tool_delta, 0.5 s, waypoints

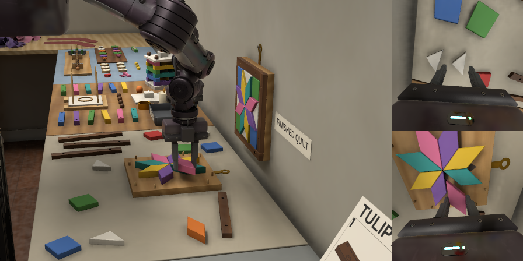R -26 538 1314, 0 100 0, 97 0 22, 37. L -34 543 1690, 0 100 0, -89 0 -45, 54. Base. Camera 600, 0 32 95, 100 -1 0

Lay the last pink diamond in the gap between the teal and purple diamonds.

R501500510500500500495 L498501516 B500500500
